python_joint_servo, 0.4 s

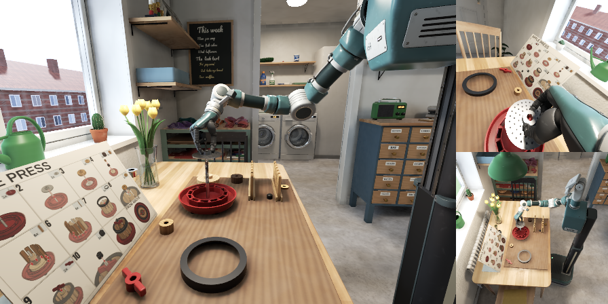R joints 35 28 -34 82 71 -72 -22, 554 -58 963, -24 20 -95, 62 78 1, 14, tips 16 26 124, 15 65 125, 7 45 63, -10 42 56, -22 42 51. Torso joints 846. Base. Camera 254 612 1136, 31 -92 -24, -95 -31 -1
arm.servo_j([0.617, 0.482, -0.597, 1.435, 1.240, -1.250, -0.383])
arm.gripper.move(0.014)
arm.move_thumb(0.016, 0.026, 0.124)
arm.move_index(0.015, 0.065, 0.125)
arm.move_middle(0.007, 0.045, 0.063)
arm.move_ring(-0.010, 0.042, 0.056)
arm.move_little(-0.022, 0.042, 0.051)
torso.move(0.846)
base.move(0.000, 0.000, 0.000)

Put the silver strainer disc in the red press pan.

arm.servo_j([0.609, 0.464, -0.604, 1.390, 1.234, -1.225, -0.419])
arm.gripper.move(0.000)
arm.move_thumb(0.017, 0.044, 0.119)
arm.move_index(0.018, 0.048, 0.120)
arm.move_ring(-0.011, 0.042, 0.056)
arm.move_little(-0.021, 0.042, 0.051)
